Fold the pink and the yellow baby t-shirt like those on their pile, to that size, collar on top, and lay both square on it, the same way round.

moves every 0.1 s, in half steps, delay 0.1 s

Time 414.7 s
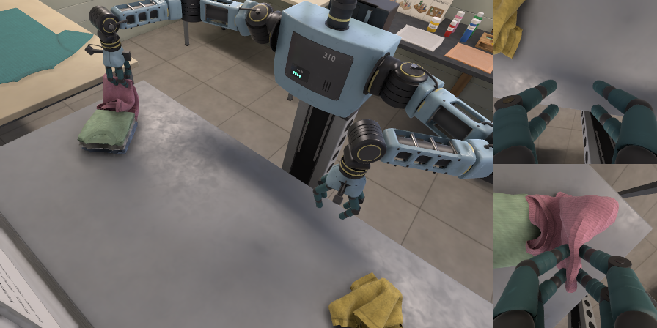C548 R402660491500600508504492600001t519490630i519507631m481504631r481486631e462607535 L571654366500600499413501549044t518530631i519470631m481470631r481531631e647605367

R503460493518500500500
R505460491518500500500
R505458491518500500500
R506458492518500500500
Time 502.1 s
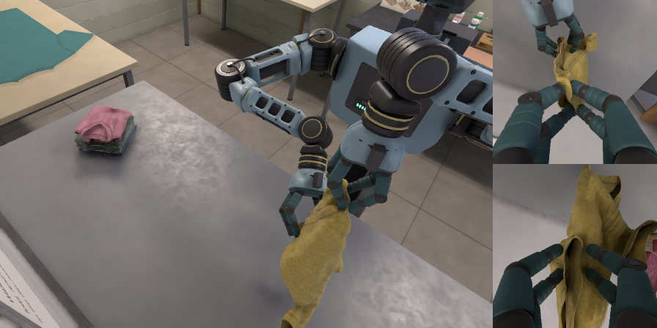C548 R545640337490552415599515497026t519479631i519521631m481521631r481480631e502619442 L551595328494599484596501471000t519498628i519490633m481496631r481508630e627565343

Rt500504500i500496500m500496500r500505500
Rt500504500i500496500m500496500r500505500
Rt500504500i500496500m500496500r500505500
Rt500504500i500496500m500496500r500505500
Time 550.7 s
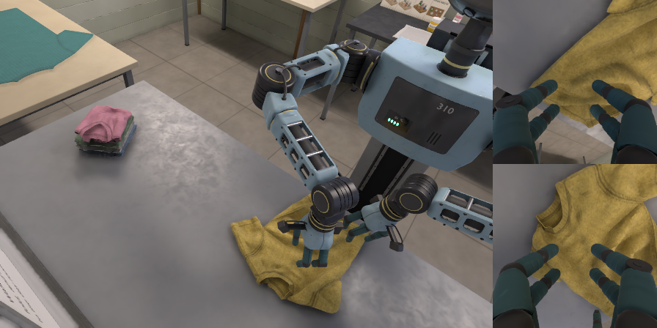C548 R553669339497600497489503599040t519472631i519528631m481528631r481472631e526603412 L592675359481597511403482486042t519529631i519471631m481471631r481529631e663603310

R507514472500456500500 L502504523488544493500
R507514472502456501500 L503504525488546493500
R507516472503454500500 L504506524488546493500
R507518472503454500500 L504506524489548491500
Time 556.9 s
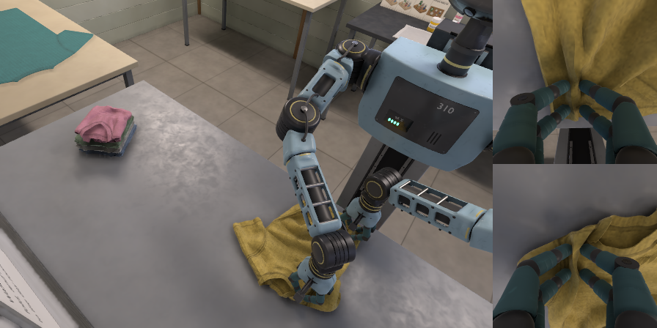C548 R558692326500600500425500566007t519490631i519513631m481513631r481488631e542616398 L597692370500600500425500566009t519512631i519487631m481487630r481513630e642607317

Rt500505500i500496500m500496500r500504500 Lt500494500i500505500m500504500r500503500
Rt500505500i500501500m500499500r500504500 L503506500t500494500i500505500m500505500
Rt500502500i500499500r500501500 Lt500494500i500505500
Rt500515491i500476488m500478488r500522488 Lt500500499i500501499m500504500
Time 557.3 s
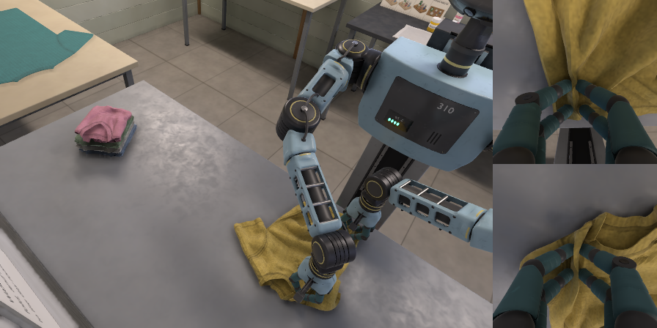C548 R558692326500600500425500566002t519494632i519512631m481511631r481491631e542616398 L597691370500600500425500566001t519507632i519490632m481491631r481514631e642607317

Rt500529478i500457467m500459468r500540467 Li500501499m500505500
Rt500538465i500449445m500452447r500547446 L500506500
Rt500538466 Lm500505500
Lm500503500
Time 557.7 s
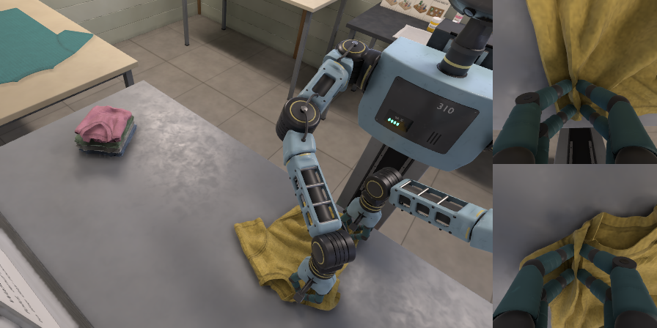C548 R558692326500600500425500566000t519495631i519511631m481509630r481493630e542616398 L597691370500600500425500566002t519508631i519490631m481495631r481515631e642607317

Ri500450446 L502506501t500485492i500522488m500521487r500478490
Lt500471481i500541468m500538466r500458471
L502506501t500462467i500549445m500545443r500450449
hold
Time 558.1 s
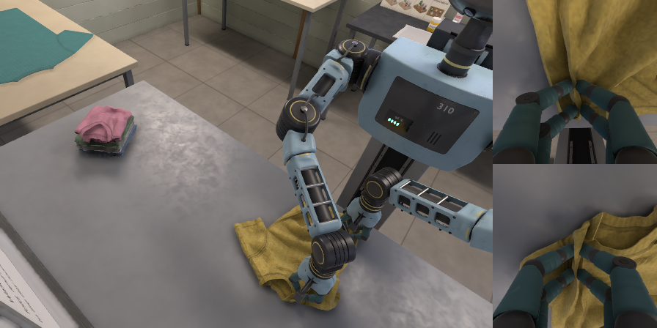C548 R558692326500600500425500566000t518495631i519511631m481509630r481494630e542616398 L597692370500600500425500566000t519507630i519491630m481498630r481513630e642607317

R500508503 Li500548446
hold
R500506503 L500506500
hold
hold
hold
R500508503
hold
hold
R500506503
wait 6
R502502501 L502502501
R502494501 L502494501
R502482501 L502482501
R499470502 L502470501
R499458502 L500460503
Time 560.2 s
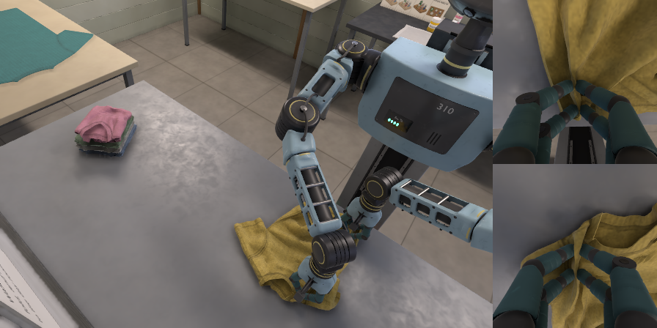C548 R558690326500600500425500566000t518495631i519511631m481509630r481494630e542615398 L597690370500600500425500566000t519507630i519491630m481498630r481513630e642606317

R500452500 L500454503
R500450500500502500500 L500452503
R500450500 L502452501
R499448502 L500450500
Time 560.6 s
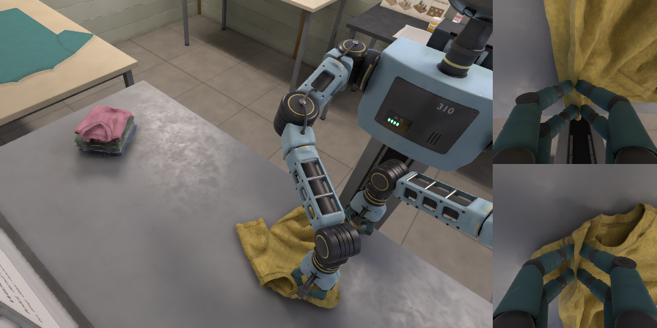C548 R557683325500600500425500566000t518495631i519511631m481509630r481494630e540612398 L597683370500600500425500566000t519507630i519491630m481498630r481513630e643603316

R497446503 L498446499500502500500
R496442502 L498442499
R496440502502502501500 L498440499
R494438501 L498440499500502500500
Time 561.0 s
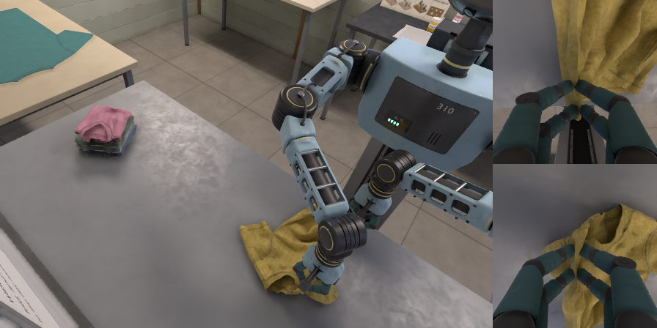C548 R557675326500600500425500566000t518495631i519511631m481509630r481494630e539608399 L596675370500600500425500566000t519507630i519492630m481498630r481513630e645599316

R494438501 L498438499500502500500
R492436501500502500500 L497438497500504500500
R492436501500504500500 L497438497
R493438502 L497440497500504500500
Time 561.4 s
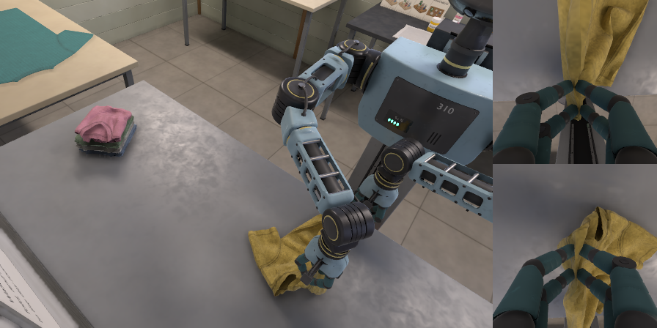C548 R556665325500600500426500567000t518495631i519511631m481509630r481494630e538603399 L596665369499600500426500567000t519507630i519492630m481498630r481513630e647594315

R493440502501504498500 L497440497
R490442502500504500500 L498442496500504500500
R487442503500506500500 L498442493500506500500
R486440504500510500500 L500442490500510500500e517468501
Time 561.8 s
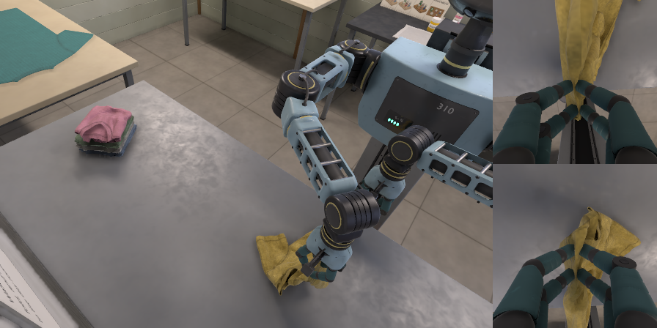C548 R554656325500600500428500569000t518495631i519511631m481509630r481494630e538599400 L595656369499600500427500569000t519507630i519492630m481498630r481513630e649590315

R482438506500512500500 L500440487500512500500
R479440506500516500500 L503440484500516500500
R478440508500518500500 L502440481500518500500
R477442510500520500500 L505442478500520500500
